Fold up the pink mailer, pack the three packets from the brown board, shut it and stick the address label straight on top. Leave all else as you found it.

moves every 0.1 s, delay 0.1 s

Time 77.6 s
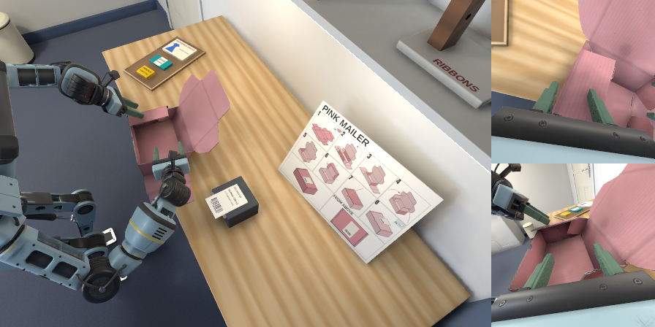C557 R430711402471523593596501529072e399716293 L401708441557578526552490415054e328701482

R485511497500499499500
R486512498500498499500
R488513499500498499500
R490513499500498498500
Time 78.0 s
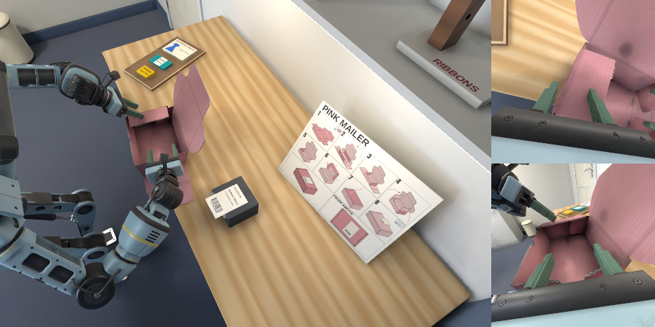C557 R425713401472523593595496530071e396718290 L401709441557578526552490415054e328701482

R489515499500498497500
R491515499500498497500
hold
R494515499498499502500
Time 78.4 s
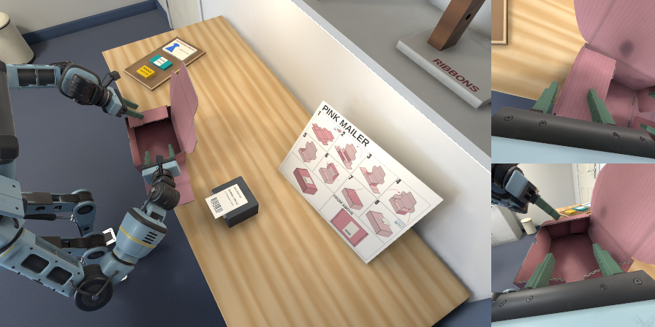C557 R423713401471523593595492531070e395718290 L401709441557578525552490415054e327701482

R493516499497500505500
R493516499
hold
hold
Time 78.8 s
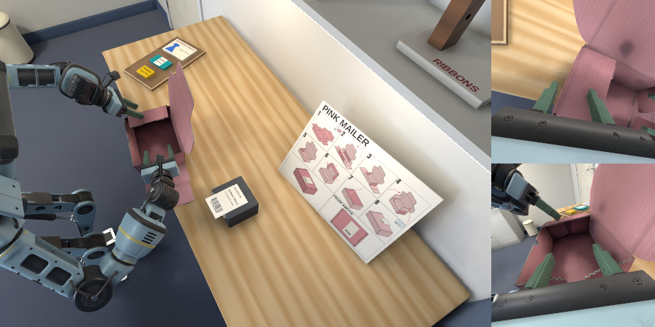C557 R422713401471523593595498530070e395718289 L401709441556579525552490415054e327701482

hold
R496516500500499499486 L502501500501505505503e504491505
R497516500500499498500 L504501499502511510500e508480510
R498513500500499497500 L505501499502514513500e510474512
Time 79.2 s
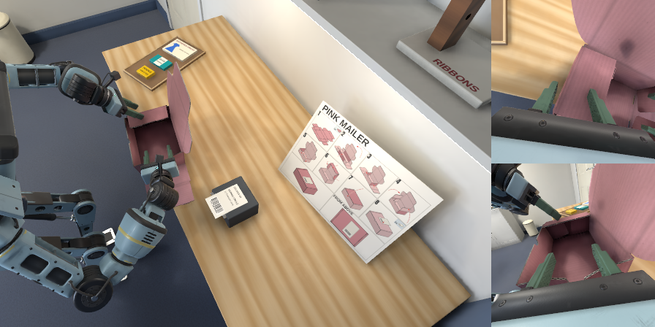C557 R422714401471523593595497530055e394718289 L401709441553582522545495411057e329697484

R498512500 L504501499501513512500e509475511
R497512500500499498500 L502501499501508508500e506484507
R497512500
hold
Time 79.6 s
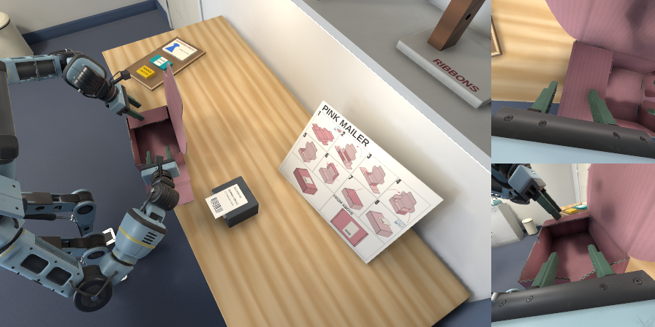C557 R422714401471523593595495531055e394718289 L402709441545587518534501406057e332690487

hold
L503510500498500498500e494500504
L504518499496500497497e490499507
L504521499498499499500e494501503
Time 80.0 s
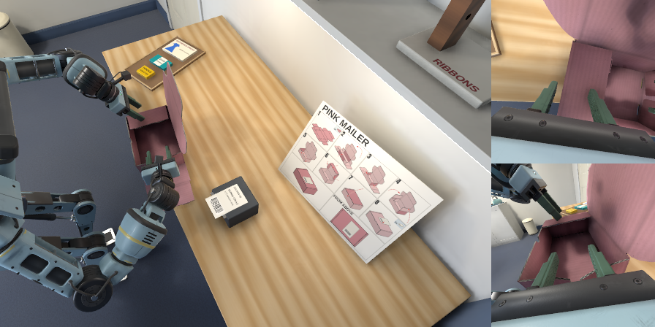C557 R422714401471523593595495531055e394718289 L402712440547587516534499406057e330690488

R497512500 L503521499503500502500e502503497
L502523501509500505500e510498495
L501524504513500506496e515491496
L500520507510500504500e509490499
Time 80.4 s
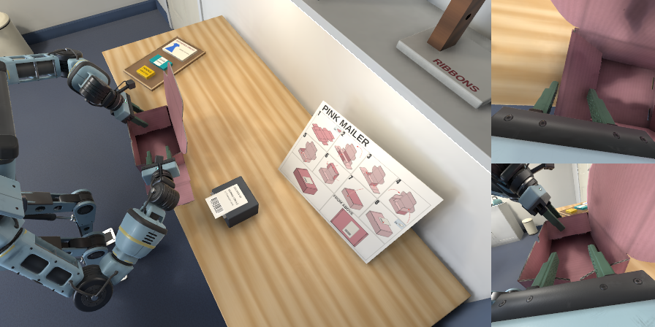C557 R422714401471523593595495531055e394718289 L403721440543587522534507406050e333688487

L498515507504500502492e499495503
L498508507498500499500e491498507
L498504505495500498484
L499500506494500498500
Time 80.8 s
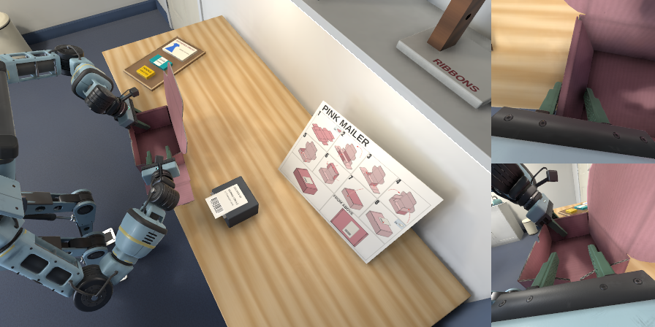C557 R422714401471523593595495531055e394718289 L402726443542587525534511407036e330687489

L499499507494500498490
L499500505495500498490
L499500505496499499490
L500500504499499500491
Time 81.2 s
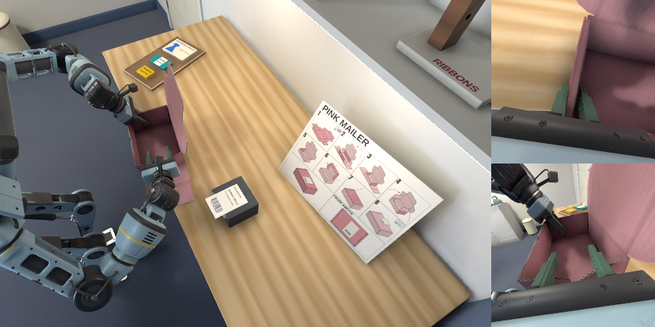C557 R422714401471523593595494531055e394718289 L402725444546587516534500406016e325687492

L501500503501499500493
L501500502501500500494
L501500501501500500495
hold
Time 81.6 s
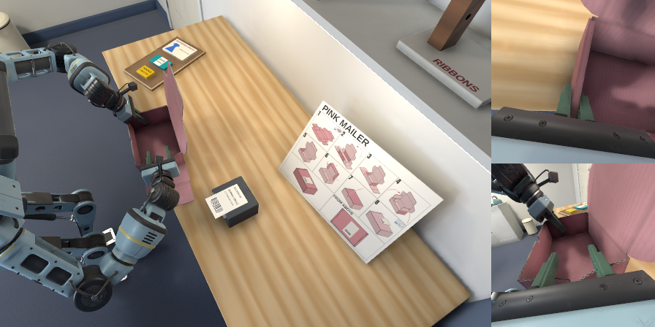C557 R422714401471523593595495531055e394718289 L402725444546587516534499406009e325687492

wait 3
L500500501
hold
hold
R498493496499500500460
R499477489500500500460
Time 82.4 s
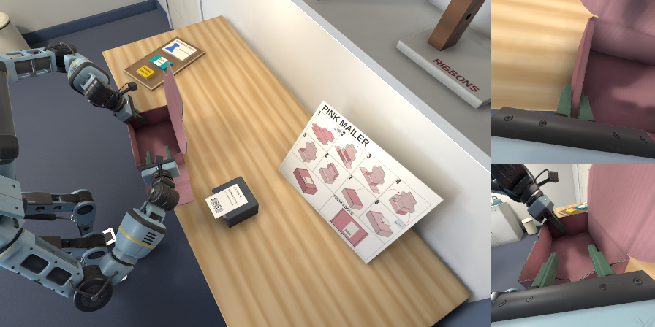C557 R422714401471524593595495531055e395718289 L402725444546587516534500406009e325687492

R503476473501500500460
R506492458500500499463 L500500500
R504504455500500494500
R501509459500501487500 L500501500500500500500
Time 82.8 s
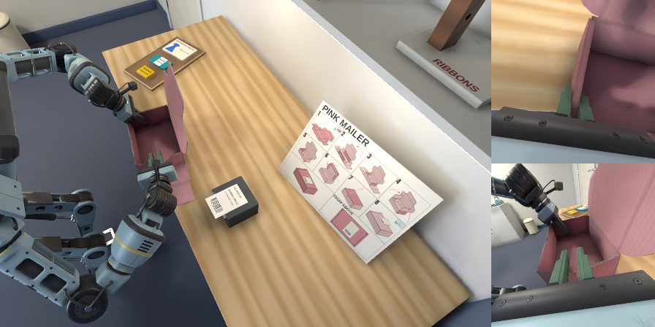C557 R424708387472525593595494531001e392713276 L402725445546587517534500406009e325687492

R496514464499503477500e472494465
R492518466498504469500
R489521466498504465500 L500500500
R489521465498505464500
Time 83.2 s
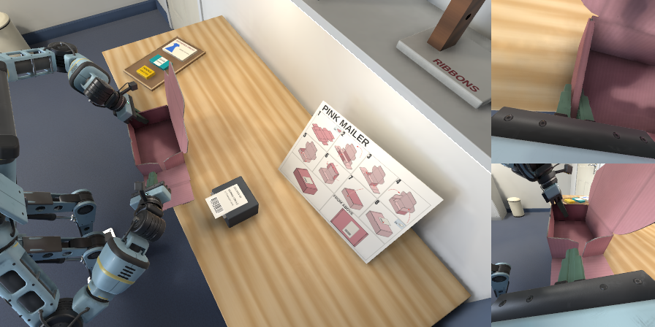C557 R420715370490535593585454527000e378710261 L402725445546587516534499406009e325687492

R489521465497505464500
R489521465497505464500e439496479
R490521468497505465500e435500489
R491522471497504467500e437500497
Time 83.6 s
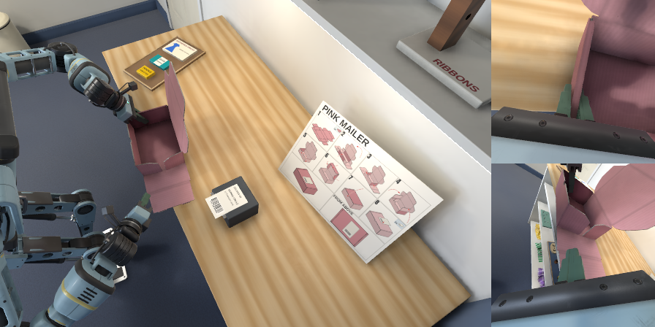C557 R416724356516537592551418524000e353707251 L402725445546588516534499406009e325687492

R494529479498503477500
R498538488499502488500
R509539500
R522532509
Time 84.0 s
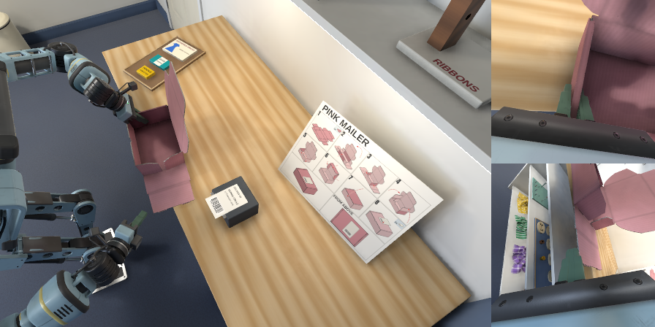C557 R415736350526533591532408524000e340711255 L402725445546587516534499406009e325687492

R535519516
R540507517
R527501511
R510500504
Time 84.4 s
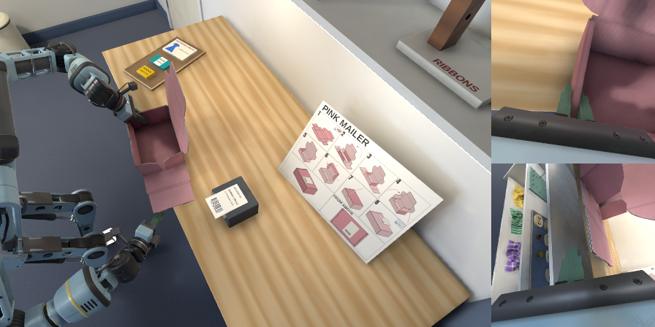C557 R429742356527532591532408524000e353717262 L402725445546588516534499406009e325687492

R500500500
hold
hold
hold
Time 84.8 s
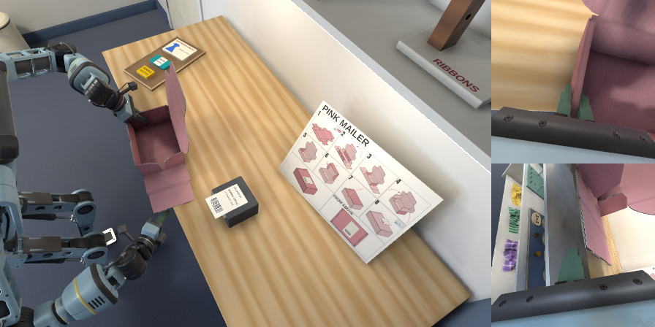C557 R430742356526533591532408524000e353717262 L402725445546587516534499406009e325687492

R498477501497497493500
R497455503495494485510
R499451506494492480500
R503459509493492478522
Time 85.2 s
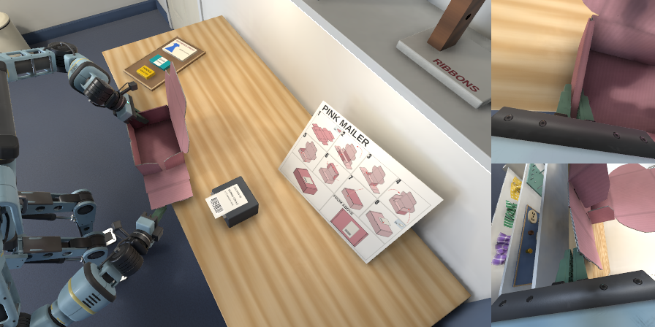C557 R429727358526534590509406533017e358712257 L402725445546587516535499406009e325687492

R510463517492492478500e528497502
R514466524492493481518
R514471531493495488500
R509476534494498494519
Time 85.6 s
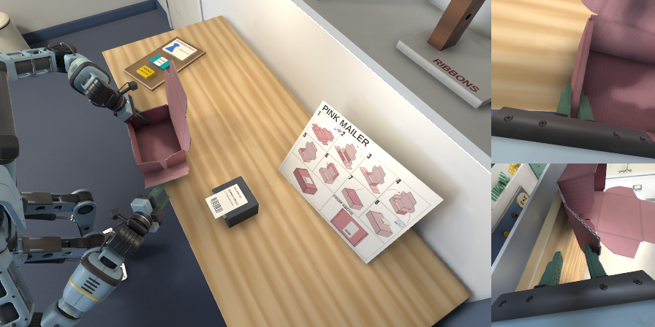C557 R434715367526538589485411542042e372712260 L402725445545588517536499407009e325687492

R498482537494500497500
R488487540493500497506
R484493544490500497500
R483498544487500496500
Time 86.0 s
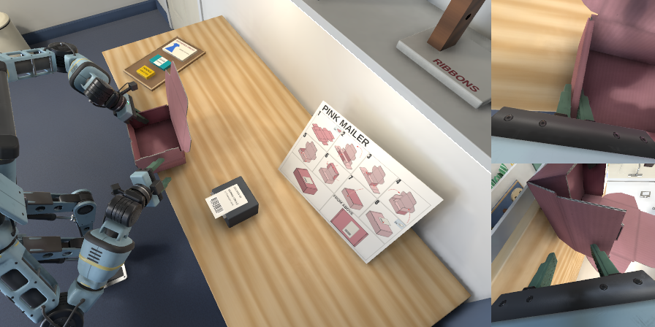C557 R430709386529548583480419554062e384718276 L402725445545588517535500406009e325687492

R485505538483500494500e524511553
R487510531479499492500
R491510522473499490500
R494509514468500488496
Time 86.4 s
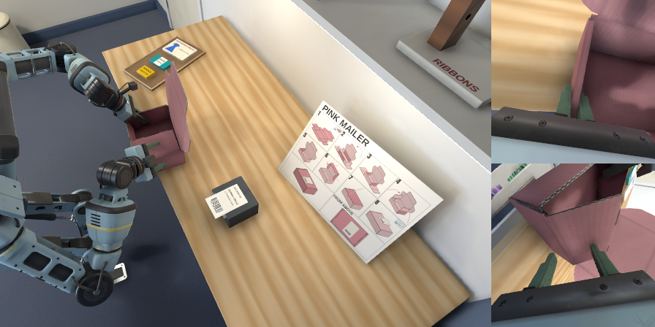C557 R426712397537569562471445578062e396719298 L402725445545588517535500406009e325687492

R496510509465500487500e543472548
R497512505465500488495e545462542
R499513501469500489500e537461534
R499515500475499492500e526467527
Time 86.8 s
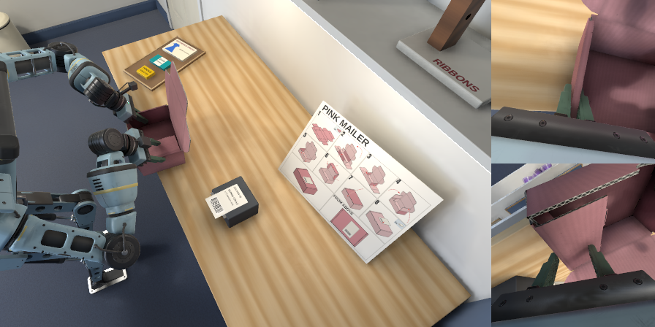C557 R426715398552581526466492594054e414705316 L402726445545588516535500406009e325687492

R500524497478499494500e516477519
R501530494481499495496e509485513
R502528493488500497500e505492503
R501519495496499500490e503496495
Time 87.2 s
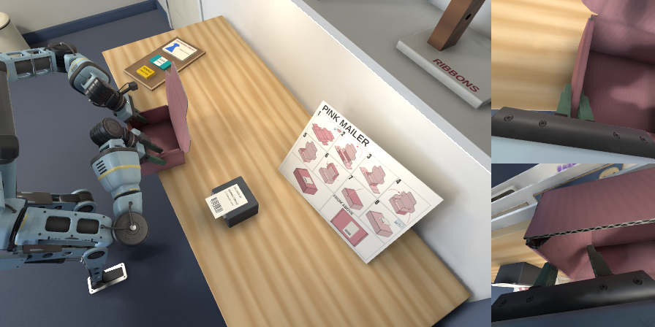C557 R427723397558581509466514593050e419697322 L402726445545588516535500406009e325687492

R501512495502499503491e503497487
R500508496505499504490e503497484
R502503495506500504490e504495482
R502501495507500503490e504494483
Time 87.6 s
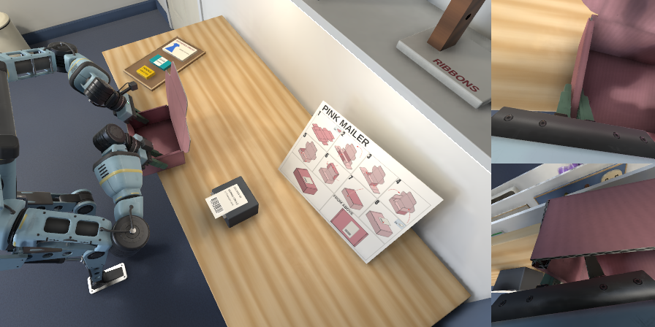C557 R427726394555582515465506594032e421695316 L402725445546588516534499406009e325687492

R502500497506500502490e504494486 L500500500
R501500498504500502469
R500500499502500502500
hold
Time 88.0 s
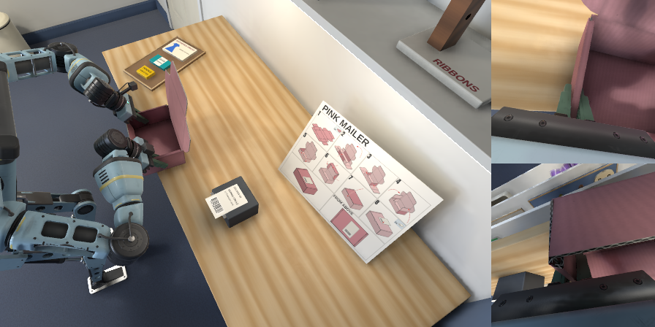C557 R428726393553583519466501594009e422694311 L402725445545588517535500406009e325687492

hold
R499500501e503494500 L501500500500500499510
Re505491499 L501501501500500499506
R500501499 L506501504501500498500
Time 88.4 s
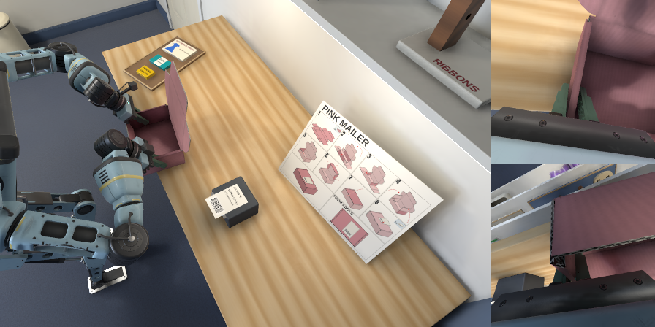C557 R428726393553583519465501594009e423692311 L402725445546587517535500406018e325687492

L511500505502500496500
L514499505502500494500
L513499505502500495500
L508500504501500497500
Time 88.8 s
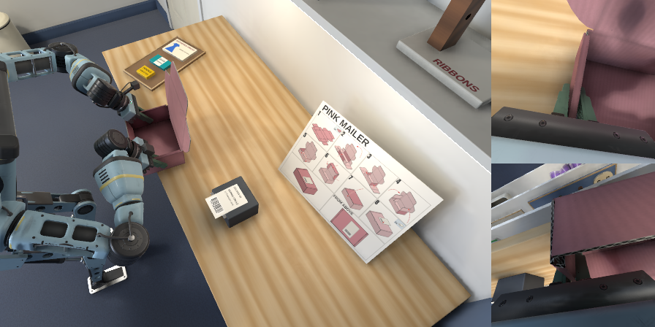C557 R428726393552583519465501594009e423692311 L407725447551584519535500406015e325687492

hold
hold
L500500500500500500485
hold
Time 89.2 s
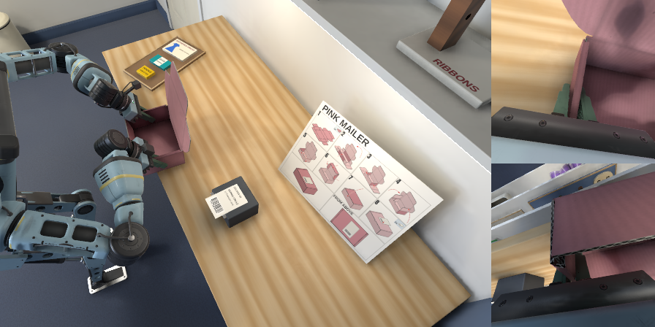C557 R428726393552583519465500594009e423692311 L408725448552583519535499406009e325687492

R501500500
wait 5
R500500500
hold
L499500499
hold
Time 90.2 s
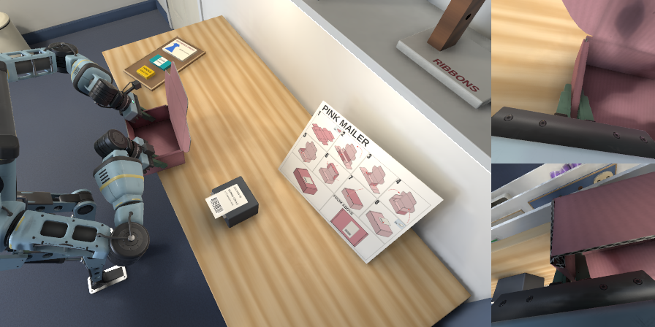C557 R428726393552583519465501594009e423692311 L408725448552583519535499406009e325687492

hold
hold
R513494508e508485505 L512492508500499500500
R526488516e512477509 L525485517500497500500
R533488520500497499500 L533486523500492500500
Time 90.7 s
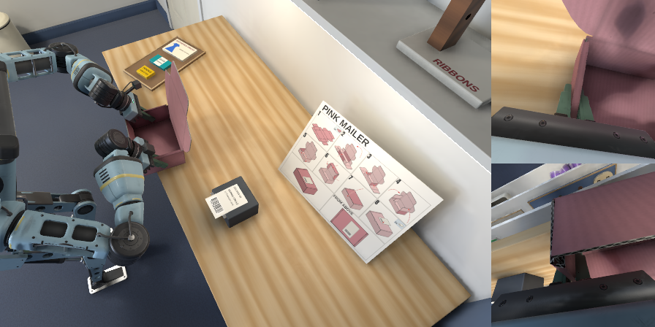C557 R433723396552583520465500594009e425686313 L413722451552583520536500407009e328685492

R533493519500493499500 L532493523500488500500
R532495520500490499500 L521496517500489500500
R529496519500489499500 L508498510501492500500
R518497512
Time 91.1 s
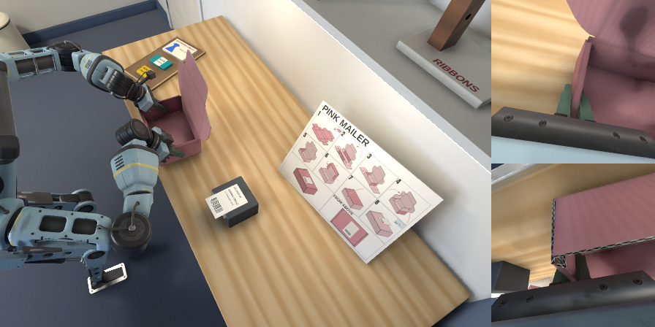C557 R446721404550583524457500590009e427682315 L422720457550583524545499411009e333684489

hold
hold
hold
R501500500500500500500
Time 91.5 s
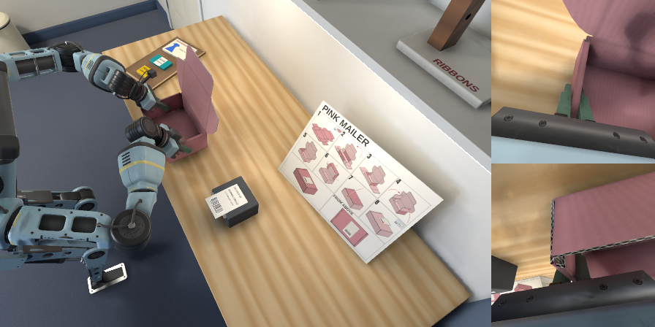C557 R449721406549583526453500588009e428681315 L422720457549583526548499412009e333684489

B500503498
B501507495
B501513490
B501518486
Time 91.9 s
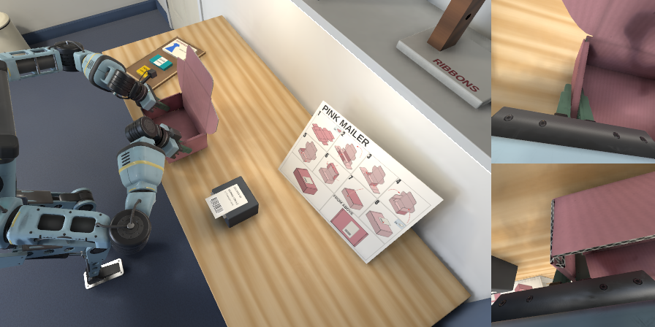C557 R448721406550583526454500589008e426681316 L422720458550583526546499411009e334684491

B501522483
B502526480
B503530477
B503533474
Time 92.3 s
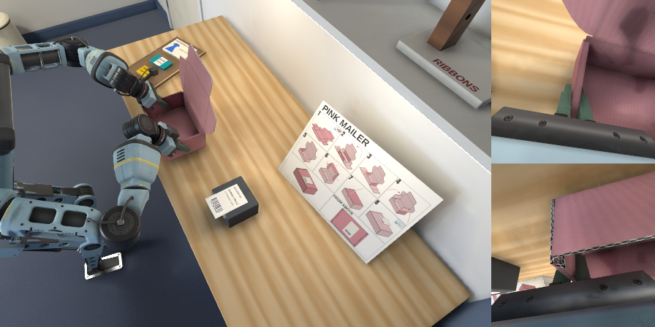C557 R446721408551583522460500592008e419681319 L424720461551583522540499408009e337684499

B503535473
B503536472
B503536471
B503537471
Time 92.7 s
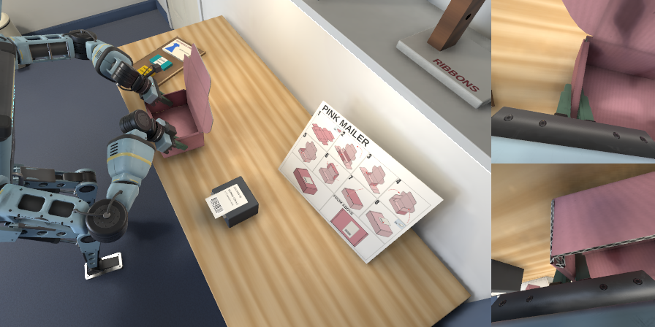C557 R444721410553583518467500594008e409681324 L425720464553583518533499406009e343684510

B503537471
B503535473
B503533474
B502530476
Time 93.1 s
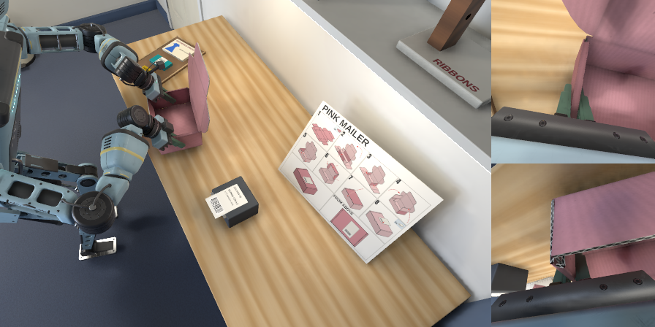C557 R442721412554583514475500597008e400681329 L428720468554583514525499403009e349684520

B502526479
B502522483
B501518486
B501513489
